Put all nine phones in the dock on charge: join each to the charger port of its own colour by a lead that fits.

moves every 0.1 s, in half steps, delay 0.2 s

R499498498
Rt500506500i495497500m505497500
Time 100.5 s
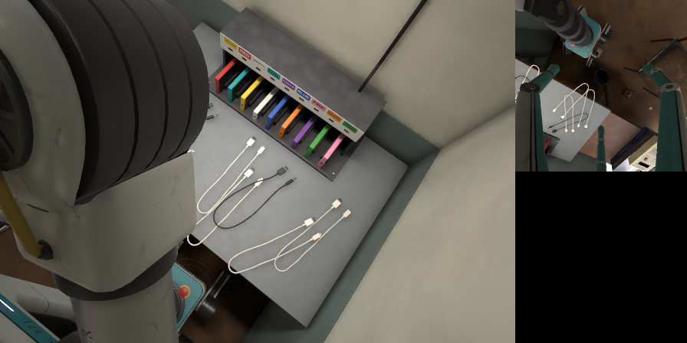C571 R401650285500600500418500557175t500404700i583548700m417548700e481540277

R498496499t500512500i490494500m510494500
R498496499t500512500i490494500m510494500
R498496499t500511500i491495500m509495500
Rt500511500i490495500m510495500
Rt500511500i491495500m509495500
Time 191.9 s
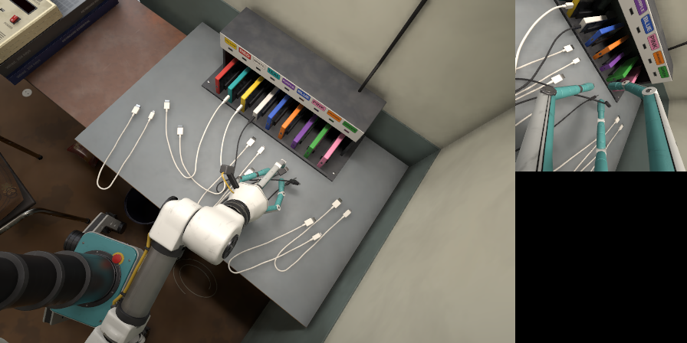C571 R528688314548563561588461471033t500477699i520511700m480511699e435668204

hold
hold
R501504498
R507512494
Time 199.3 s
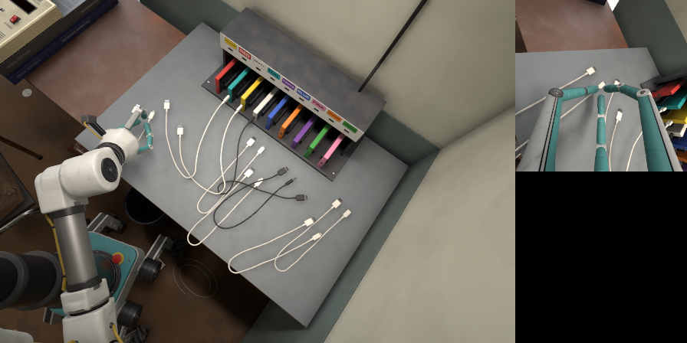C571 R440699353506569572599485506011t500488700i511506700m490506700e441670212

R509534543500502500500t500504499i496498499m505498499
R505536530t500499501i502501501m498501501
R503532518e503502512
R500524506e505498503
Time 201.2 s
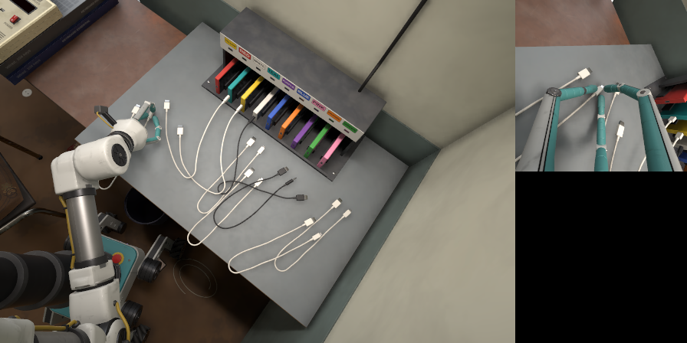C571 R442708361510570571598480505015t500484699i511507699m489507699e438673221

R489502499507500473500
R491504497512500476500t500502500
R490506495515500479500t500503499i496498499m504497499
R490506495t500507498i491495497m509494497e482496474
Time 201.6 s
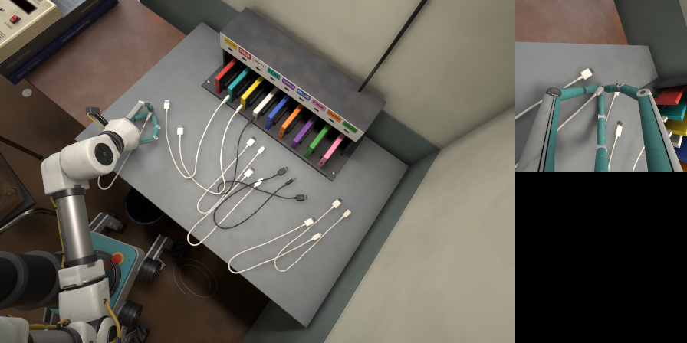C571 R441708361520566572594467504015t500485699i511507699m488507700e433673220

Rt500507498i490494496m510494496e493498483
R495502497503500497500t500499500i500500501m500499500
Rt500501500i501501501m499499500
Rt500502499i499500499m501497499
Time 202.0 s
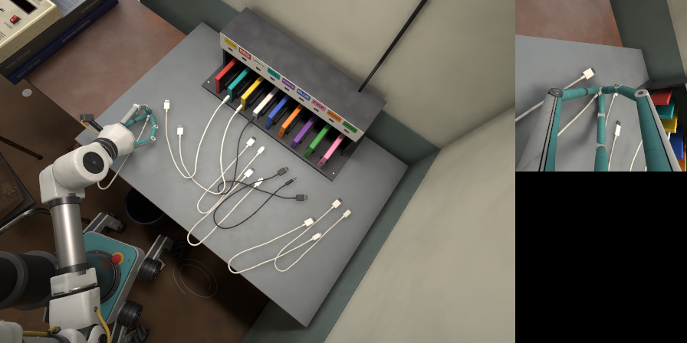C571 R441709361524561576592461502004t500489698i506503697m494505698e430673217

Rt500503499i496497498m504495498
Rt500504499i495497498m505495498
Rt500503499i496498499m504495498
Rt500504499i496498499
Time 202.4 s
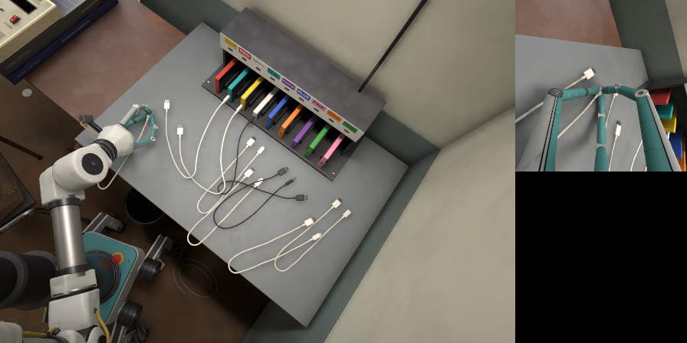C571 R440709361525560576592460502004t500490698i506504698m493505698e430673217

Ri495497498m505494498
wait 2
Rt500505498
hold
R500496500
R498490501
R498484501
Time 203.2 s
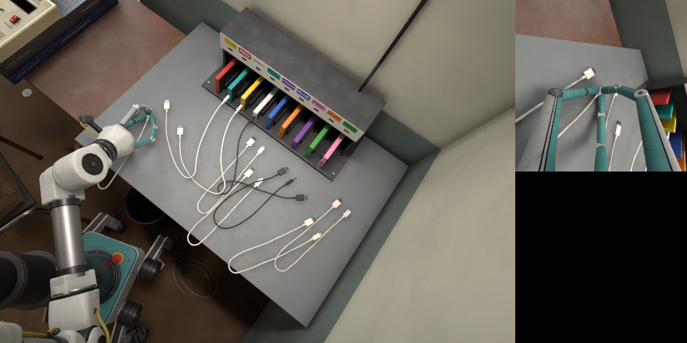C571 R440709361525560576592460502003t500490698i506503698m494505698e430673217

R498478501t500502500i498500500m501495499
R498474501i499500500
R498472501
R498476501t500504499
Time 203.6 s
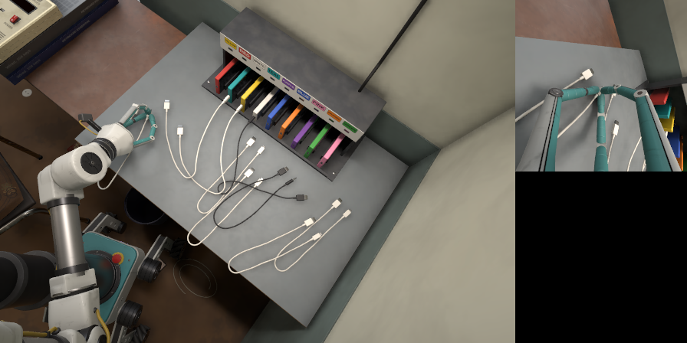C571 R441706361525560576592460502004t500489699i505503698m492504699e430673217

R498482499t500506498i498499500m504496498
hold
hold
hold
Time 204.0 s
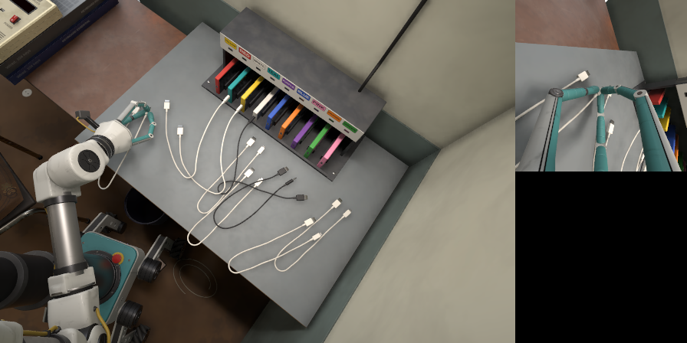C571 R441703361525560576592460502003t500490698i505503698m492504699e430673217

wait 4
R504488513502502499500t500508497i494495497m508492496e508502512
R510474528505504496500t500510496i492494496m510490495e504506528
R522460552510510493500e489510549
R529454571516516489500t500510497i493495497m510490495e472512562
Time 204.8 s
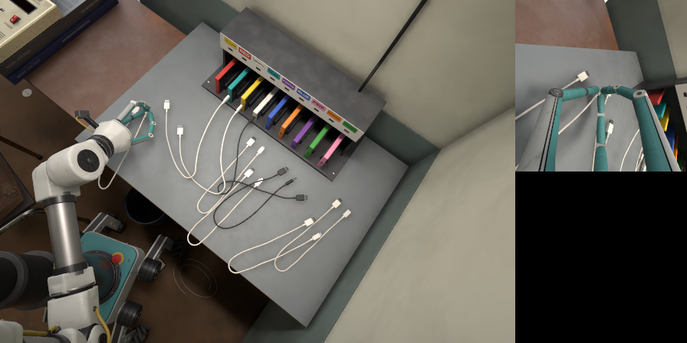C571 R441703361525560576592460502003t500490698i504502698m493504699e430673218

R541458584521522486500e465510573
R551468589522524483500e466508577
R567482580524524483500e476506567
R579494564524524483500e487504554
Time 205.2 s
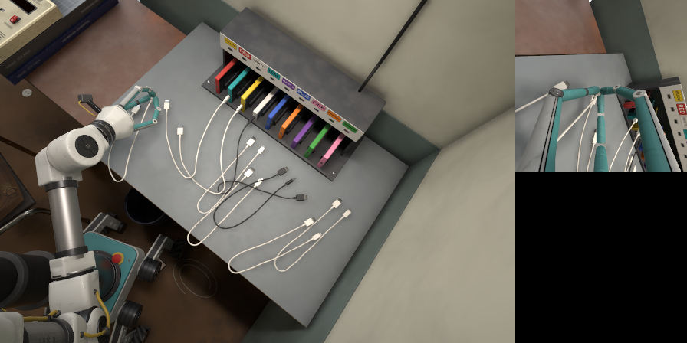C571 R447696373535552578589455490002t500490698i504502697m493503699e426675230

R591506532524524483500e500502527
R596514501524524483500e511500501
R595524468525522484500e520498475
R589530449521520486500e530496460
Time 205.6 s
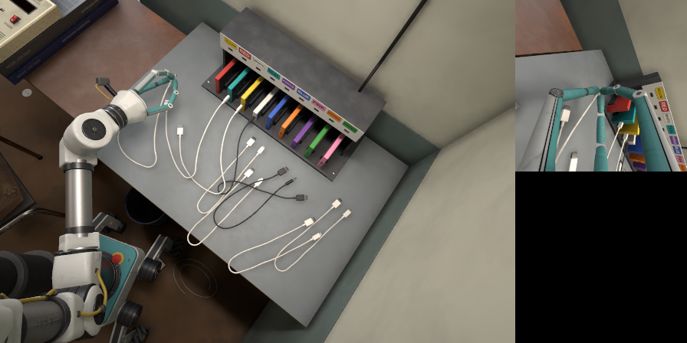C571 R460694382549540578582450474002t500490698i504502697m493503699e425675236

R578528452516514489500i494496498m510489495
R564524469
R548516486
R530510497
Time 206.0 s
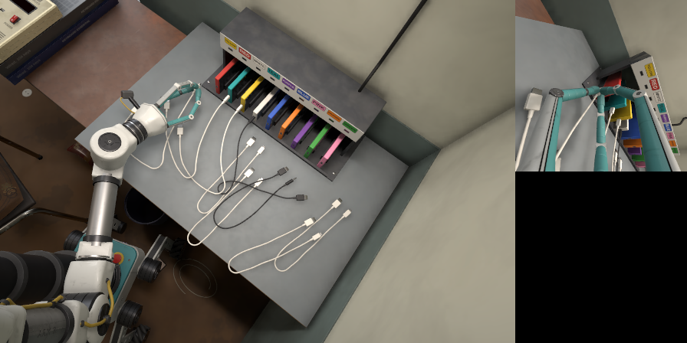C571 R477698375561526575574447458002t500490698i504502698m493503699e430675231

hold
hold
R500498500
Rt499511496i495496498
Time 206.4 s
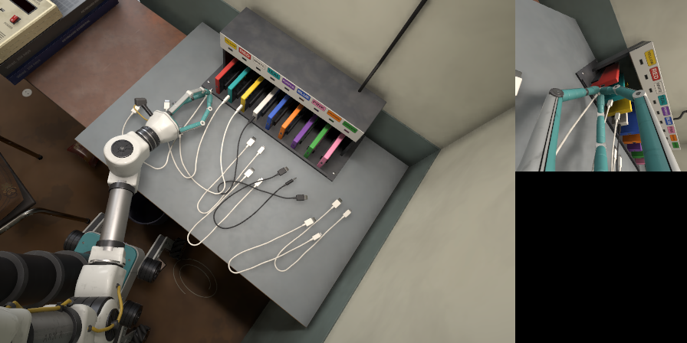C571 R482700374561524575573447457002t500490698i504502698m493503699e432675231

hold
hold
hold
R499496502499500502500
